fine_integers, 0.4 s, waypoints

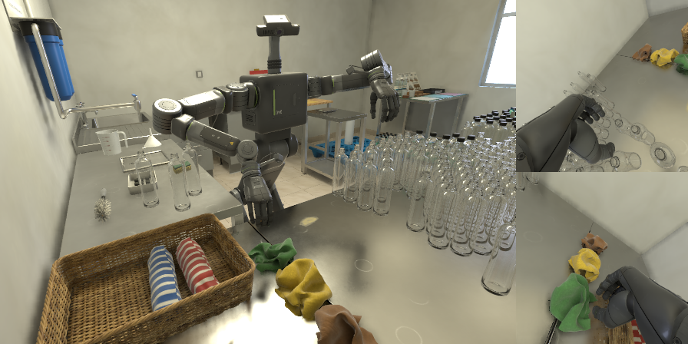R 427 -390 137, 8 -2 -100, 94 -32 8, 20, tips 14 29 124, 21 64 126, 3 64 125, -12 64 122, -27 66 109. L 438 148 383, 0 0 -100, -92 39 0, 51, tips 15 -14 124, 21 -80 125, 4 -80 125, -13 -81 122, -27 -83 110. Base. Camera 1037 -816 604, -77 52 -38, 57 82 -4
42718,-39016,13674,25006,17919,820,1969,1443,2941,12431,2128,6435,12609,335,6386,12536,-1243,6444,12166,-2721,6597,10899,43793,14828,38310,-17357,26181,-50,5138,1453,-1375,12395,2090,-7987,12484,386,-8038,12502,-1289,-8074,12188,-2714,-8300,10965,0,0,0

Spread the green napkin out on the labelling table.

42322,-39461,11952,27999,13032,346,3290,1526,2094,12417,2122,7219,12554,415,7216,12535,-1245,7289,12168,-2719,7484,10899,43778,14814,38314,-17356,26184,-53,5148,1473,-1410,12395,2086,-8008,12485,390,-8050,12501,-1285,-8095,12190,-2703,-8298,10966,24,-4,0
